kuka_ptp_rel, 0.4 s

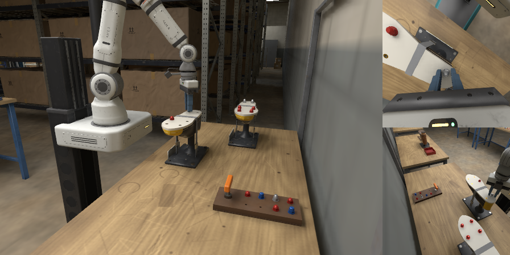R joints -17 6 136 0 38 -20, 386 101 198, 0 1 -100, -60 80 0, 22. Torso joints 524. Camera 717 -894 442, -29 91 -30, 95 31 0

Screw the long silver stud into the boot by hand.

PTP_REL {A1 -0.26, A2 0.07, A3 -0.14, A4 -0.40, A5 0.29, A6 -49.46}
